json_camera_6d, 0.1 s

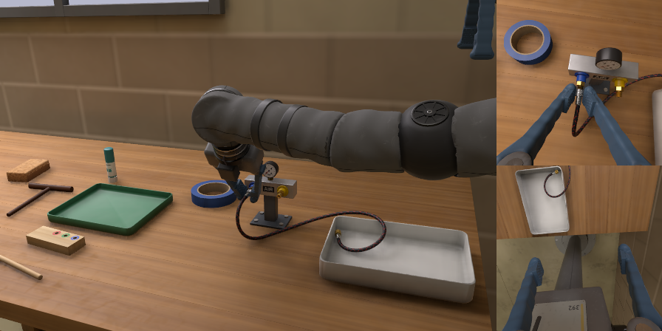R 396 -207 806, 3 93 36, 26 -35 90, 124. L 0 56 956, 18 56 81, 93 17 -33, 12. Camera 485, -3 -93 -36
{"right": {"position": [0.396, -0.207, 0.806], "rotation": [-0.965, -0.062, 0.254, 0.259, -0.353, 0.899], "gripper": 0.124}, "left": {"position": [0.000, 0.056, 0.956], "rotation": [0.318, -0.811, 0.490, 0.931, 0.168, -0.325], "gripper": 0.012}}

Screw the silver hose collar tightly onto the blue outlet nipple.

{"right": {"position": [0.396, -0.207, 0.806], "rotation": [-0.965, -0.062, 0.254, 0.259, -0.353, 0.899], "gripper": 0.124}, "left": {"position": [0.000, 0.057, 0.957], "rotation": [0.318, -0.811, 0.491, 0.931, 0.170, -0.323], "gripper": 0.000}}
